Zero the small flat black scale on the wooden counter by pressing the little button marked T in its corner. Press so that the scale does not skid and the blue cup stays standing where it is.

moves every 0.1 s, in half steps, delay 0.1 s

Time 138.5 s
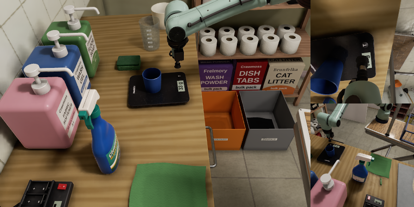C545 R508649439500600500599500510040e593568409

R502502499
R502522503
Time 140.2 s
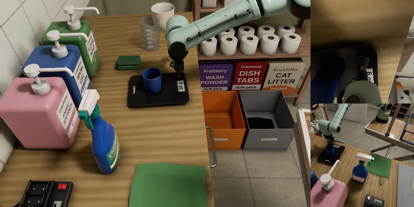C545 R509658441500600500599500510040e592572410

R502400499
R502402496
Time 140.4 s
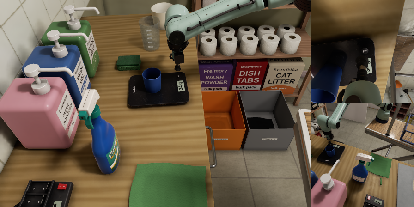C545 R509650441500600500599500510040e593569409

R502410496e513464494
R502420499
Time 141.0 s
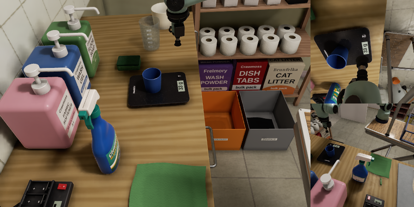C545 R509625441500600500599500510040e596559406

R502486496
hold
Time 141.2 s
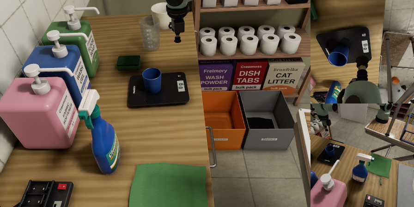C545 R509622441500600500599500510040e596557405

hold
R502498499
hold
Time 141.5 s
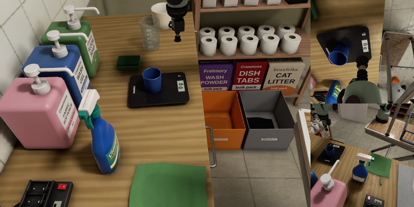C545 R509622441500600500599500510040e596557405

hold
hold
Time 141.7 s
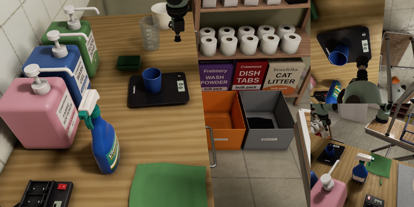C545 R509622441500600500599500510040e596557405

hold
hold
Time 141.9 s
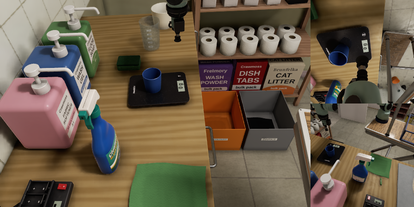C545 R509622441500600500599500510040e596558405

hold
hold
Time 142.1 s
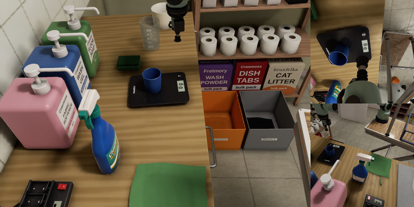C545 R509622441500600500599500510040e596558405

hold
hold
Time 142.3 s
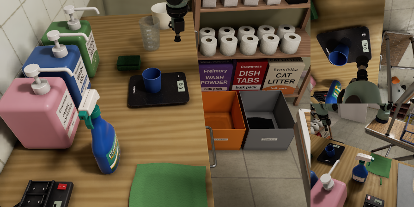C545 R509622441500600500599500510040e596558405

done
